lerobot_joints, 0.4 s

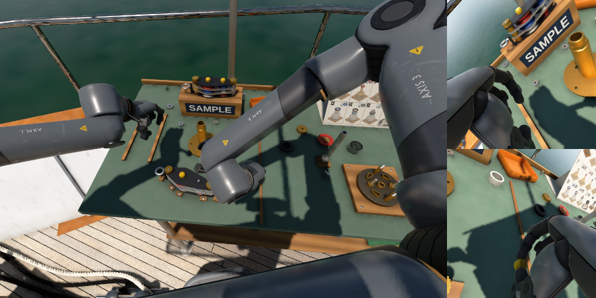R joints 95 42 -113 122 -119 86 -26, 381 -123 51, 0 0 -100, 66 -75 0, 4, tips 17 30 107, 25 58 109, 6 44 68, -13 40 60. L joints 72 70 -90 116 47 -42 59, 590 136 120, 0 2 -100, -91 40 1, 19, tips 17 -22 108, 26 -71 109, 6 -44 75, -13 -40 67. Torso joints 714. Base. Head -10 54. Camera 122 -13 609, 58 -10 -81, -17 -99 0
{"right_j1.pos": 95.5, "right_j2.pos": 41.9, "right_j3.pos": -113.0, "right_j4.pos": 121.5, "right_j5.pos": -118.6, "right_j6.pos": 85.5, "right_j7.pos": -25.6, "right_grip.pos": 4, "right_thumb_x.pos": 17.3, "right_thumb_y.pos": 30.4, "right_thumb_z.pos": 107.3, "right_index_x.pos": 25.0, "right_index_y.pos": 58.3, "right_index_z.pos": 109.1, "right_middle_x.pos": 5.6, "right_middle_y.pos": 44.0, "right_middle_z.pos": 68.1, "right_ring_x.pos": -13.2, "right_ring_y.pos": 40.0, "right_ring_z.pos": 60.2, "left_j1.pos": 71.6, "left_j2.pos": 70.0, "left_j3.pos": -90.0, "left_j4.pos": 116.0, "left_j5.pos": 46.7, "left_j6.pos": -42.2, "left_j7.pos": 59.2, "left_grip.pos": 20, "left_thumb_x.pos": 17.4, "left_thumb_y.pos": -21.6, "left_thumb_z.pos": 108.0, "left_index_x.pos": 26.2, "left_index_y.pos": -71.1, "left_index_z.pos": 109.3, "left_middle_x.pos": 5.6, "left_middle_y.pos": -43.9, "left_middle_z.pos": 74.9, "left_ring_x.pos": -13.1, "left_ring_y.pos": -40.4, "left_ring_z.pos": 66.6, "t1.pos": 714.2, "forward.pos": 0.0, "left.pos": 0.0, "turn_left.pos": 0.0, "pan.pos": -9.9, "tilt.pos": 54.0}

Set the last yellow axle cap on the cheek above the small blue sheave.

{"right_j1.pos": 101.1, "right_j2.pos": 34.5, "right_j3.pos": -105.0, "right_j4.pos": 117.3, "right_j5.pos": -112.9, "right_j6.pos": 87.2, "right_j7.pos": -35.4, "right_grip.pos": 0, "right_thumb_x.pos": 18.5, "right_thumb_y.pos": 36.4, "right_thumb_z.pos": 105.1, "right_index_x.pos": 25.0, "right_index_y.pos": 52.5, "right_index_z.pos": 105.9, "right_middle_x.pos": 5.6, "right_middle_y.pos": 44.0, "right_middle_z.pos": 64.1, "right_ring_x.pos": -13.2, "right_ring_y.pos": 41.0, "right_ring_z.pos": 57.2, "left_j1.pos": 71.6, "left_j2.pos": 70.0, "left_j3.pos": -90.0, "left_j4.pos": 116.0, "left_j5.pos": 46.7, "left_j6.pos": -42.2, "left_j7.pos": 59.1, "left_grip.pos": 20, "left_thumb_x.pos": 17.4, "left_thumb_y.pos": -21.7, "left_thumb_z.pos": 108.0, "left_index_x.pos": 26.5, "left_index_y.pos": -71.1, "left_index_z.pos": 109.2, "left_middle_x.pos": 5.6, "left_middle_y.pos": -43.9, "left_middle_z.pos": 75.0, "left_ring_x.pos": -13.3, "left_ring_y.pos": -40.6, "left_ring_z.pos": 66.3, "t1.pos": 714.1, "forward.pos": 0.0, "left.pos": 0.0, "turn_left.pos": 0.0, "pan.pos": -9.9, "tilt.pos": 54.0}
